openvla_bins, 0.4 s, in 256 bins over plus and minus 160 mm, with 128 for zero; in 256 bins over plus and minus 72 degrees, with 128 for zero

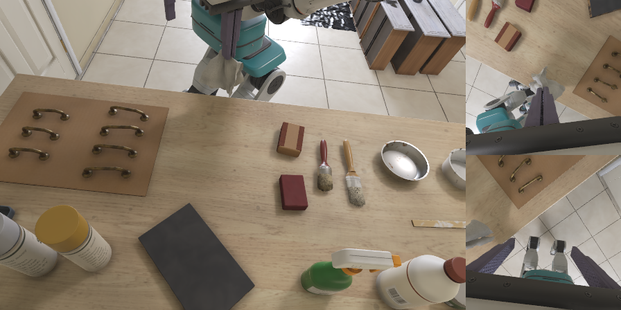R -203 -402 749, -8 55 83, -65 -66 37, 128. L -10 -245 680, -8 55 83, -84 42 -36, 2. Camera 666, 8 -55 -83

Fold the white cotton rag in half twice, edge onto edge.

128 128 128 128 128 128 255 126 148 123 132 97 82 6
